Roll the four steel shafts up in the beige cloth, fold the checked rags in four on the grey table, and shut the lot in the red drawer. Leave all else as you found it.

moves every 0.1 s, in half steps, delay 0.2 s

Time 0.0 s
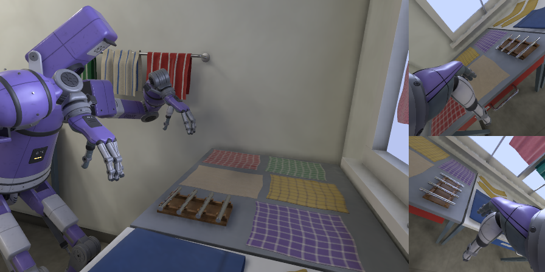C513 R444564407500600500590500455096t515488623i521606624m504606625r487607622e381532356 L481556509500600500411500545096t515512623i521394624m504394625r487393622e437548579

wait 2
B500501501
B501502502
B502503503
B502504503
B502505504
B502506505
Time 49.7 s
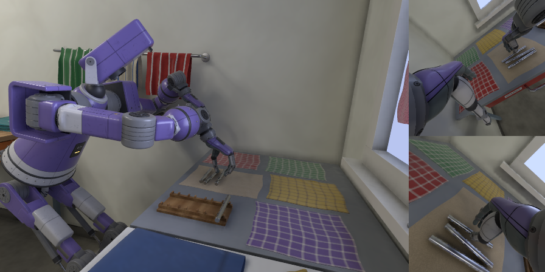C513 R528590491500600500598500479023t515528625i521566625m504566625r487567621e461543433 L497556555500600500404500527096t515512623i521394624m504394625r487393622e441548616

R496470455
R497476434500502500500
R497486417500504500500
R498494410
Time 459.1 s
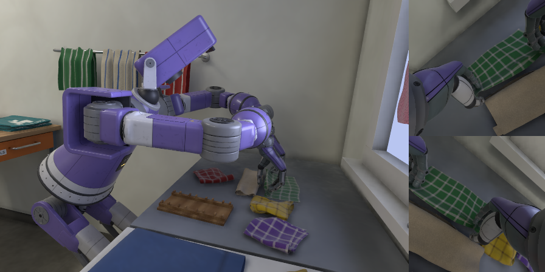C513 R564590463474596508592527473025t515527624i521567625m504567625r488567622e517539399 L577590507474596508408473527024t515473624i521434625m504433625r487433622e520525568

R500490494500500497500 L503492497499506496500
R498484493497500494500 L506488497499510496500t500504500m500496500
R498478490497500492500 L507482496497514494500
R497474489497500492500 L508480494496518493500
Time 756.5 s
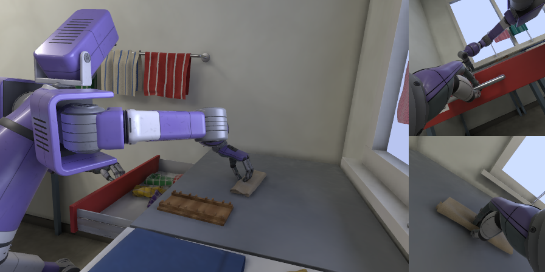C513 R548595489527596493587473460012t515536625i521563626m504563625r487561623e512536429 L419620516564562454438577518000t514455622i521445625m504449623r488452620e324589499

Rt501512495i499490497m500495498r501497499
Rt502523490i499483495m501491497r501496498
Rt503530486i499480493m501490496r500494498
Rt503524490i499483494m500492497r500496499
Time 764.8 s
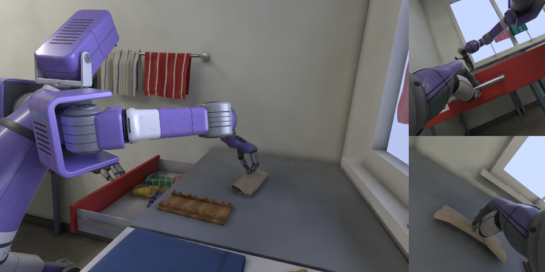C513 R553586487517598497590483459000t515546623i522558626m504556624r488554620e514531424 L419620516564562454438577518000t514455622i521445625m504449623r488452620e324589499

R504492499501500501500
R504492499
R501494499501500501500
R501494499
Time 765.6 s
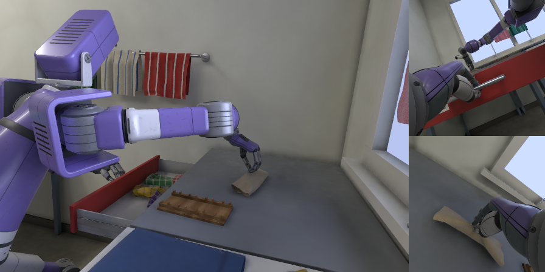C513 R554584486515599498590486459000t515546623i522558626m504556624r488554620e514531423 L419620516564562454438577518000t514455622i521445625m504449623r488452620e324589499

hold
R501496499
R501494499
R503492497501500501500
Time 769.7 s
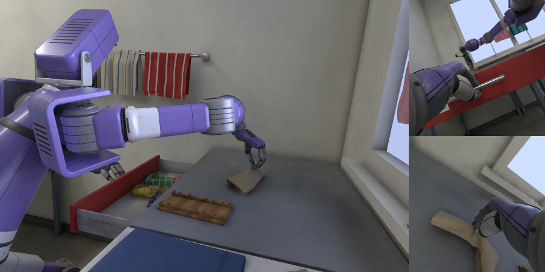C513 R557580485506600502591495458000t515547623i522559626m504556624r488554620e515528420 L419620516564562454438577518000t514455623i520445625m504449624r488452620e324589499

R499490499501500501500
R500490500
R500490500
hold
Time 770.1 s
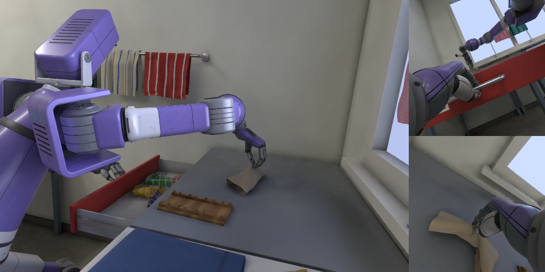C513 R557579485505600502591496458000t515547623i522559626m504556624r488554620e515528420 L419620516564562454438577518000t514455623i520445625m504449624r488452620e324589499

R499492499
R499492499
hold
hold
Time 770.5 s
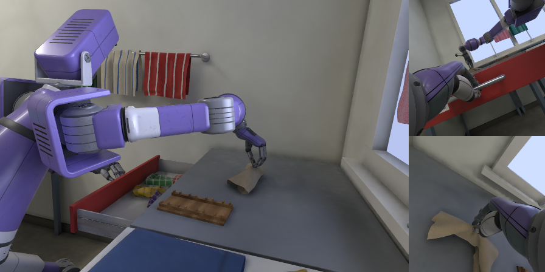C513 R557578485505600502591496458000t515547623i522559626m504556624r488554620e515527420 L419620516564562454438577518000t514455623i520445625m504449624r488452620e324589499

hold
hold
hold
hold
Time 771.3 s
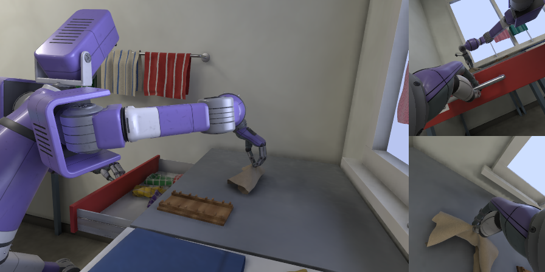C513 R557578485505600502591496458000t515547623i522559626m504556624r488554620e515527420 L419620516564562454438577518000t514455623i520445625m504449624r488452620e324589499

hold
hold
hold
hold
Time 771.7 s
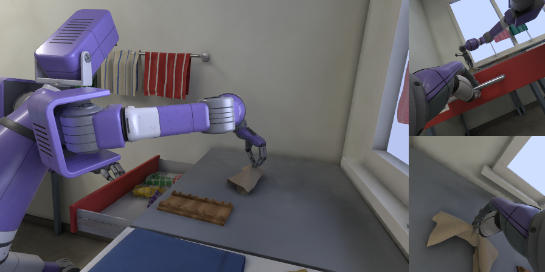C513 R557578485505600502591496458000t515547623i522559626m504556624r488554620e515527420 L419620516564562454438577518000t514455623i520445625m504449624r488452620e324589499

R497494500
R494494500
R492494500
R489492500501498501500
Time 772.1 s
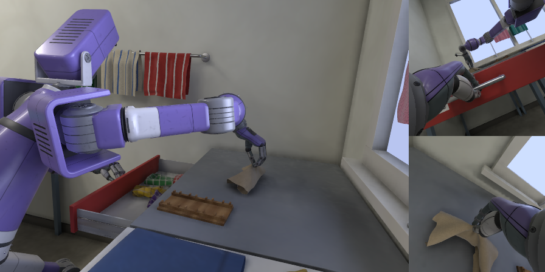C513 R556578485505600502591496458000t515547623i522559626m504556624r488554620e515527420 L419620516564562454438577518000t514455623i520445625m504449624r488452620e324589499

R484492502
R480490500500498500500
R477492500500498500500
R475490500500496500500
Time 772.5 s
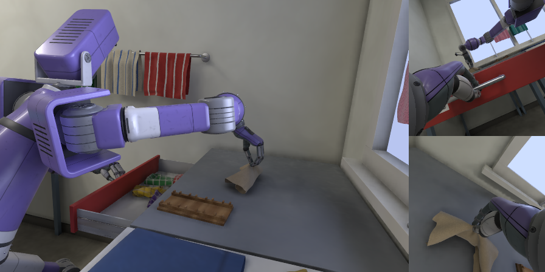C513 R553578485505600503591497459000t515547622i522559626m504556624r488554620e515527419 L419620516564562454438577518000t514455623i520445625m504449624r488452620e324589499

R470490502
R466490503501496501500
R463490503500496503500
R462488502499494501500
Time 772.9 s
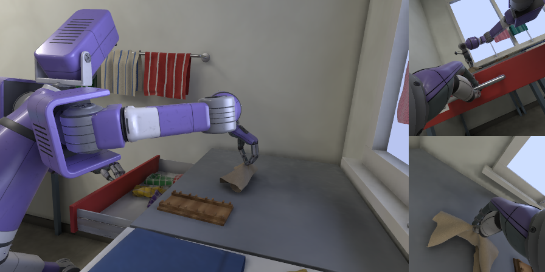C513 R548577486504600503592497462000t515547622i522559626m504556624r488554620e515527418 L419620517564562454438577518000t514455623i520445625m504449624r488452620e324589499

R460488504500494500500
R462488502e499488499
R462490502501496501500 Lt498486494
R460490504500494503500
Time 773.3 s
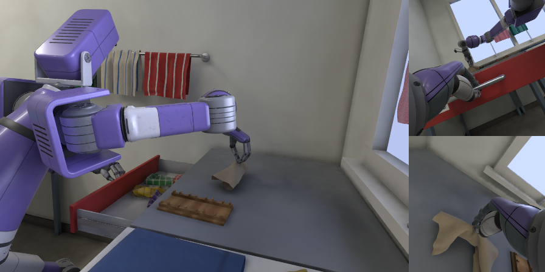C513 R540576486504600504594498465000t515547622i522559626m504556624r488554620e515526418 L419620516564562454438577518000t514455623i520445625m504449624r488452620e324589499

R462490502
R460488504500496500500
R463488503500494500500
R466490503e496482504 Le497498503
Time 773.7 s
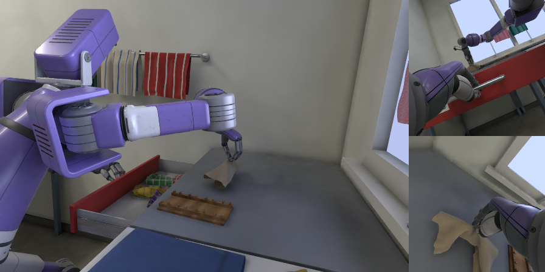C513 R532574487503600504595499468000t515547622i522559626m504556624r488554620e515525418 L419620516564562454438577518000t514455623i520445625m504449624r488452620e324589499

R469490503500496503500e494476503
R472490503e494478503
R477490500500498500500e496486504
R477492500500498500500e497492503
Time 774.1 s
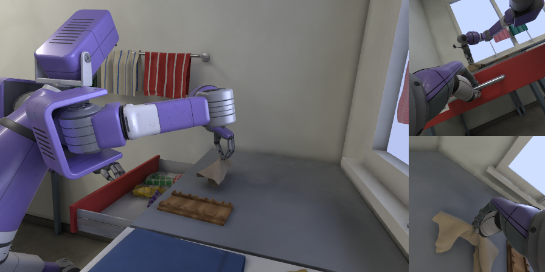C513 R526573488501600504596500471000t515547622i522559626m504556624r488554620e514522419 L419620516564562454438577518000t514455623i520445625m504449624r488452620e324589500

R482492502e497492503
R486494500500498500500e496484501 Lt499485493
R490494502e496484501
R494494500500498500500e496484501
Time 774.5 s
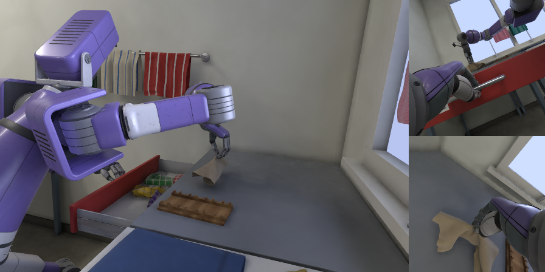C513 R522573488501600504596500472000t515547622i522559626m504556624r488554620e513520420 L419620516564562454438577518000t514455623i520445625m504449624r488452620e323589500

R497494500e497490500
R499494499
hold
hold
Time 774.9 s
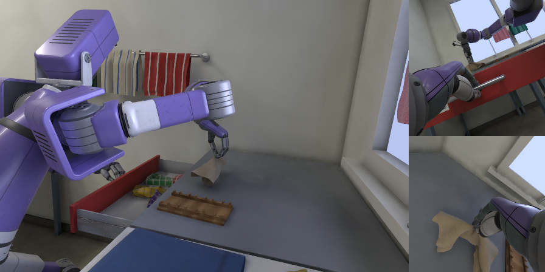C513 R521573488501600504596500473000t515547622i522559626m504556624r488554620e513518420 L419620516564562454438577518000t514455623i520445625m504449624r488452620e323589499

hold
Lt498486494
hold
hold
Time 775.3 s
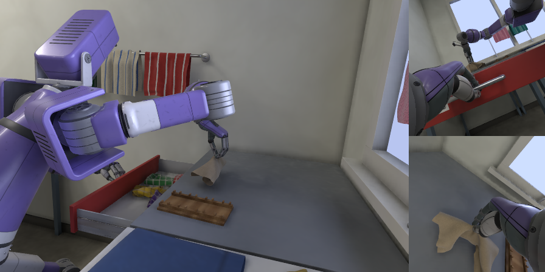C513 R521573488501600504596500473000t515547622i522559626m504556624r488554620e513518420 L419620516564562454438577518000t514455623i520445625m504449624r488452620e323589499

hold
hold
hold
hold
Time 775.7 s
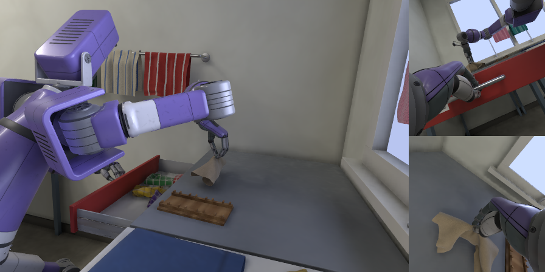C513 R521573488501600504596500473000t515547622i522559626m504556624r488554620e513518420 L419620516564562454438577518000t514455623i520445625m504449624r488452620e323589499

hold
hold
hold
hold
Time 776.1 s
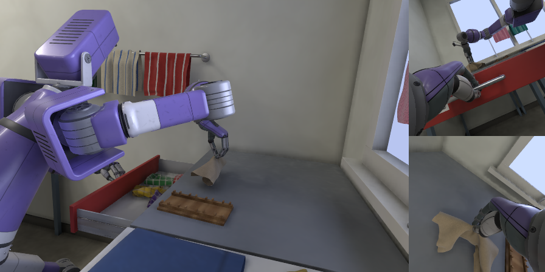C513 R521573488501600504596500473000t515547622i522559626m504556624r488554620e513518420 L419620516564562454438577518000t514455623i520445625m504449624r488452620e323589499

R497494500
R494494500
R490492499500498500500
R489492497
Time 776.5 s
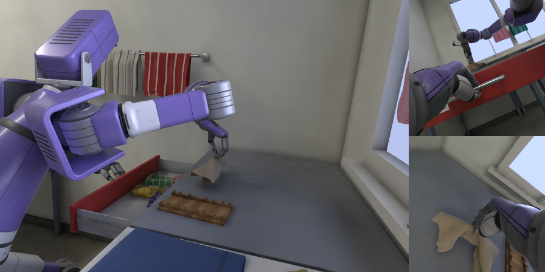C513 R521573488501600504596500473000t515547622i522559626m504556624r488554620e513518420 L419620516564562454438577518000t514455623i520445625m504449624r488452620e323589499

R486492497501498501500
R480492498500496503500
R477490498
R474490498499494501500
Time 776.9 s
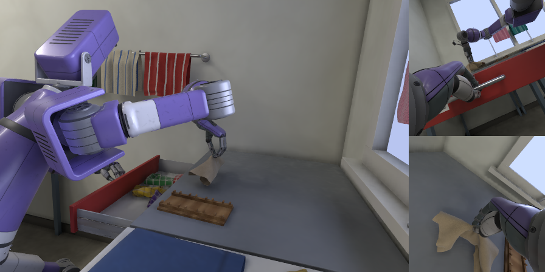C513 R518572488500600505597501475000t515547622i522559626m504556624r488554620e513518420 L419620516564562454438577518000t514455623i520445625m504449624r488452620e323589500

R472490498500494503500
R467490496500494503500
R465488496501494501500
R460488498500492503500
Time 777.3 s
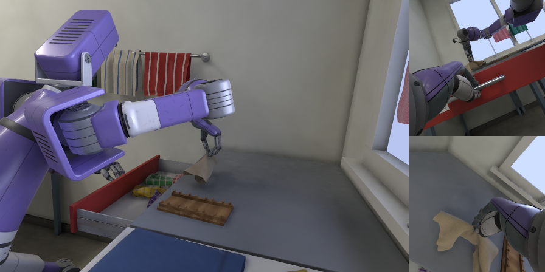C513 R512571488498600504598503479000t515547622i522559626m504556624r488554620e512517420 L419620516564562454438577518000t514455623i520445625m504449624r488452620e323589500

R456488497500490503500
R455488495500490503500e493486507
R455488495500492503500e493486507
R453488497499492504500e494486506
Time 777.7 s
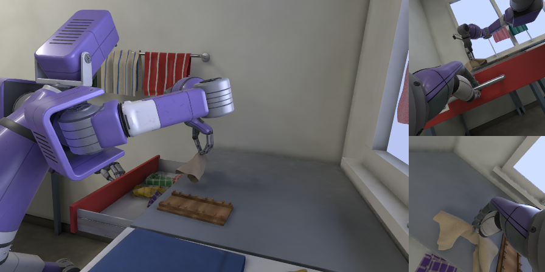C513 R504570487497600505599504485000t515547622i522559626m504556624r488554620e512516421 L419620516564562454438577518000t514455623i520445625m504449624r488452620e323589499

R453488497499490504500
R452488495501490504500m500494497
R452490495501490504500
R453492494499490504500
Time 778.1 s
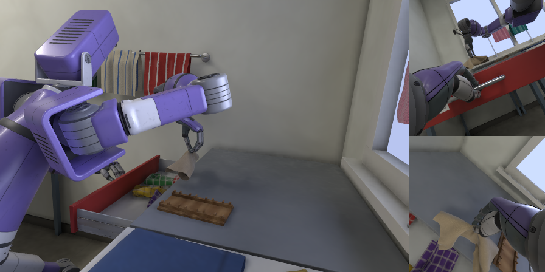C513 R494568486494600504599507491000t515547622i522559626m504556624r488554620e511514422 L419620516564562454438577518000t514455623i520445625m504449624r488452620e323589500

R453494494499490504500
R453494494499488504500i498481492
R453496494499488504500
R452498495499488504500t504523488
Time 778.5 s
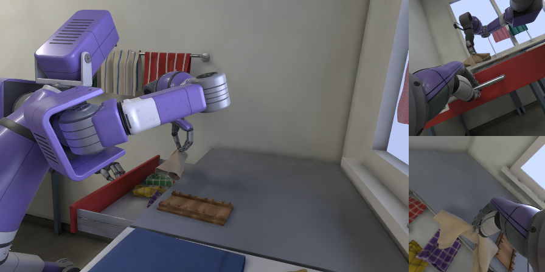C513 R484568485491599503600510499000t515547622i521559626m504556624r488554620e509513425 L419620516564562454438577518000t513455623i520445625m504449624r488452620e323589500

R453500494499488504500
R453500494499488504500
R452500492499488504500e489492517
R453500494499488504500e489492517
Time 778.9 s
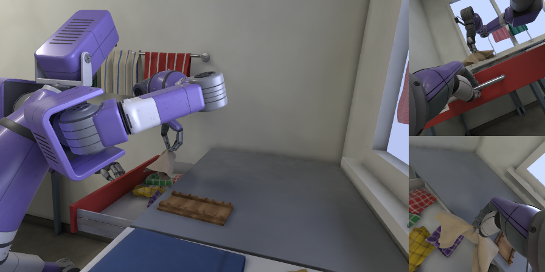C513 R474569484488599502599512507000t514547622i520559626m503556624r488554620e508513429 L419620516564562454438577518000t513455623i520445625m504449624r488452620e323589500

R455502492499488504500e489494517
R455506492499488504500e488494519
R456510491500488503500e483484517
R459514491500490503500e483478514
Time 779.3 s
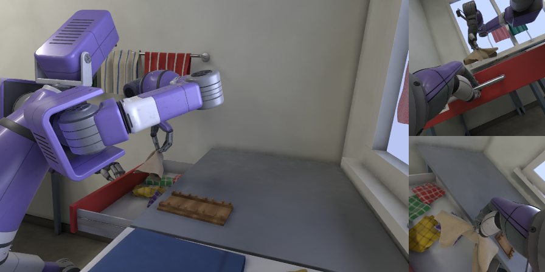C513 R465570483485599499598515516000t514547622i520559626m503556624r488554620e505512433 L419620516564562454438577518000t514455623i520445625m504449624r488452620e323589500

R460520489499490501500e483488520
R464526488499492501500e486502523
R470530488499494501500e492508520
R474532489500494503500
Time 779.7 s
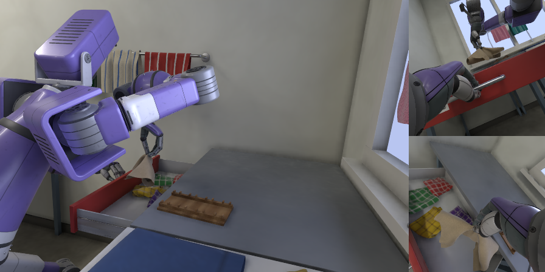C513 R456575480484599498596516522000t514547622i520559626m503556624r488554620e502510437 L419620516564562454438577518000t513455623i520445625m504449624r488452620e324589500

R477536489
R480538486500496500500
R483536486
R481538485500498500500
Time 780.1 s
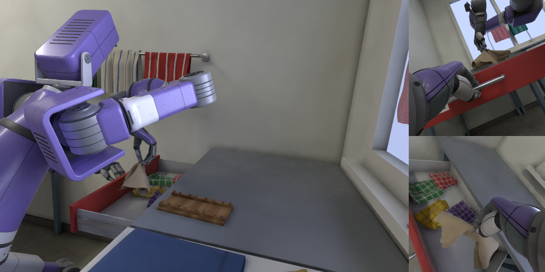C513 R452583478483598497595517525000t514547622i520559626m503556624r488554620e501514441 L419620516564562454438577518000t513455623i520445625m504449624r488452620e323589500

R483536483500498500500
R484536482500496500500
R484532482
R486530480
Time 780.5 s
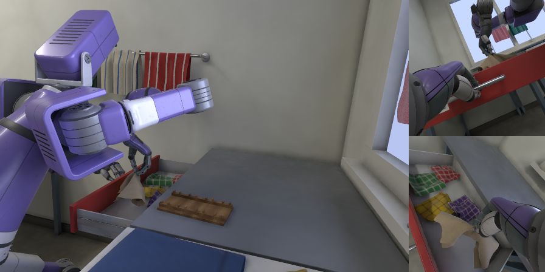C513 R448592475483598497595517527000t514547622i520559626m503556624r488554620e499519446 L419620516564562454438577518000t513455623i520445625m504449624r488452620e323589500

R487524482
R488522480
R490518482
R493516485e499522507
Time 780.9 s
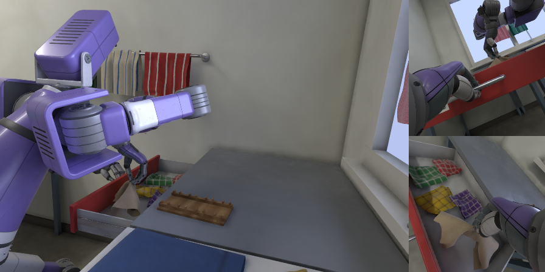C513 R445598471483598497595517528000t514547622i520559626m503556624r488554620e498523449 L419620516564562454438577518000t513455623i520445625m504449624r488452620e323589500

R493512487
R493512487
R494508492
R496506493
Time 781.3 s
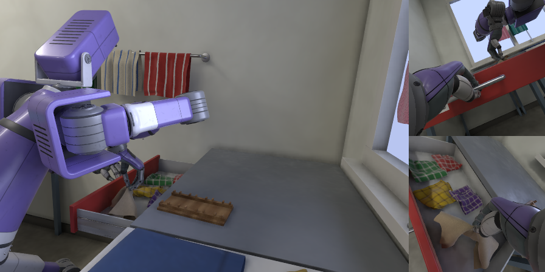C513 R444602468483598497595517528000t514547622i520559626m503556624r488554620e497528451 L419620516564562454438577518000t513455623i520445625m504449624r488452620e323589500

R497502494
R499500496
hold
hold
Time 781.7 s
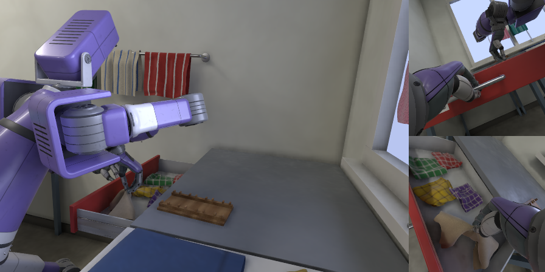C513 R443603467483598497595517528000t514547622i520559626m503556624r488554620e496529452 L419620516564562454438577518000t513455623i520445625m504449624r488452620e323589500

hold
hold
hold
hold
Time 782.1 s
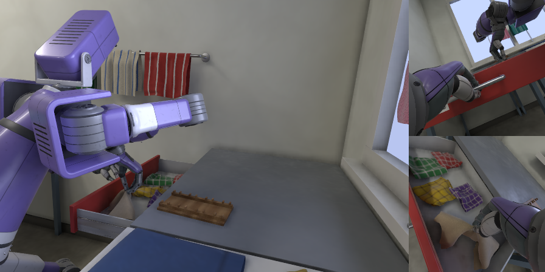C513 R443603467483598497595517528000t514547622i520559626m503556624r488554620e496529452 L419620516564562454438577518000t513455623i520445625m504449624r488452620e323589500

hold
hold
hold
hold
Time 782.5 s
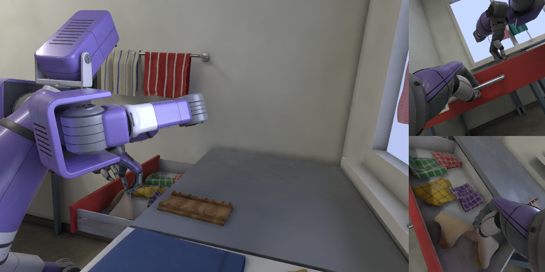C513 R443603467483598497595517528000t514547622i520559626m503556624r488554620e496529452 L419620516564562454438577518000t513455623i520445625m504449624r488452620e323589500

hold
hold
hold
R500498500
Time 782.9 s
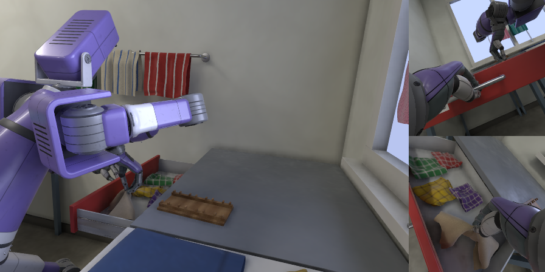C513 R443603467483598497595517528000t514547622i520559626m503556624r488554620e496529452 L419620516564562454438577518000t513455623i520445625m504449624r488452620e323589500

R499500499
R500504497
R499504496
R499506496
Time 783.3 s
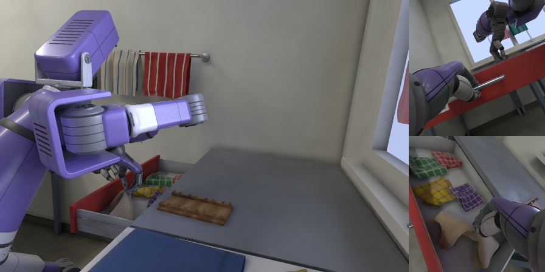C513 R443604467483598497595517528000t514547622i520559626m503556624r488554620e496530452 L419620516564562454438577518000t513455623i520445625m504449624r488452620e323589500

R499508496
R501512496
R501512496
R501510499
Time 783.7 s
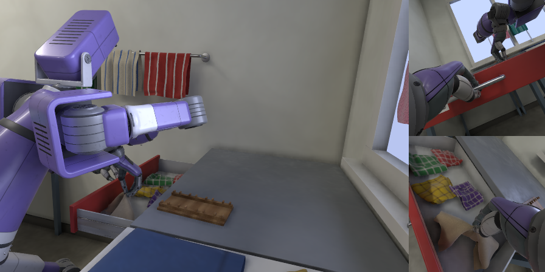C513 R443607466483598497594517528000t514547622i520559626m503556624r488554620e496532452 L419620516564562454438577518000t513455623i520445625m504449624r488452620e323589500

R503510500
R506512500
R507512501
R507512501
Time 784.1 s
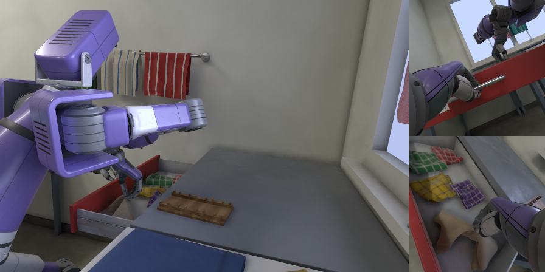C513 R443610466483598497595517528000t514547622i520559626m503556624r488554620e496534452 L419620516564562454438577518000t513455623i520445625m504449624r488452620e323589500

R507512501
R510514501
R510512501
R510512501
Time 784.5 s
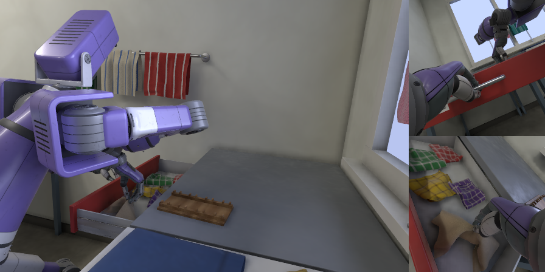C513 R445612467483598497595517528000t514547622i520559626m503556624r488554620e497535451 L419620516564562454438577518000t513455623i520445625m504449624r488452620e323589500

R509512503
R510512504
R511512503
R511510503
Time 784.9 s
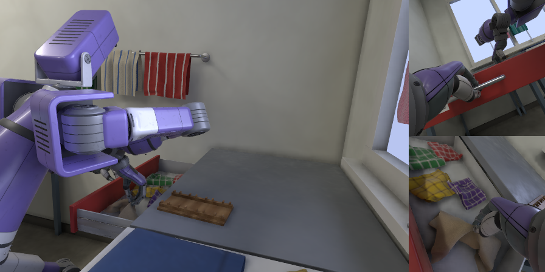C513 R447615467483598497595517528000t514547622i520559626m503556624r488554620e499537449 L419620516564562454438577518000t513455623i520445625m504449624r488452620e323589500

R509508503e504496496
R509508503
R509506503
R507506501
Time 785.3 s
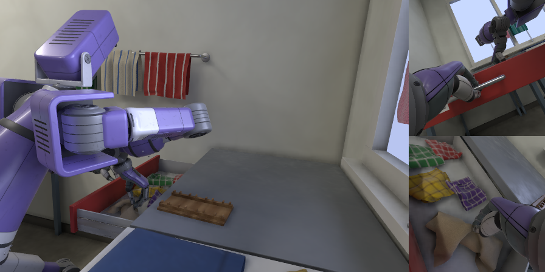C513 R449617468483598497595517528000t514547622i520559626m503556624r488554620e500536448 L419620516564562454438577518000t513455623i520445625m504449624r488452620e323589500

hold
hold
R500500500
hold
